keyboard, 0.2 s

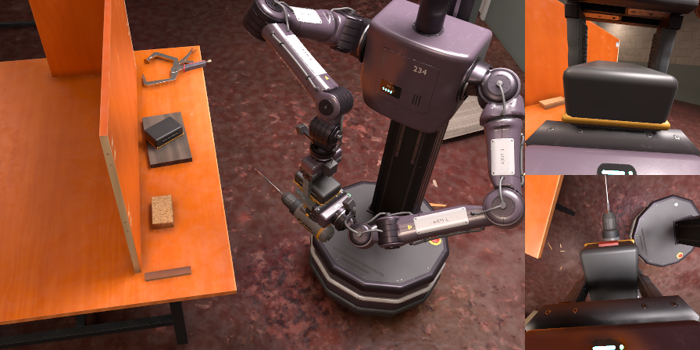R 169 1190 1070, -1 100 2, 74 -1 67, 74. L 146 1227 1096, -67 -12 74, 74 -1 67, 62. Camera 1423, 1 73 68, 100 -1 0

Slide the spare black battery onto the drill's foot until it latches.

R> d1 r14 s1 x10 L> x10
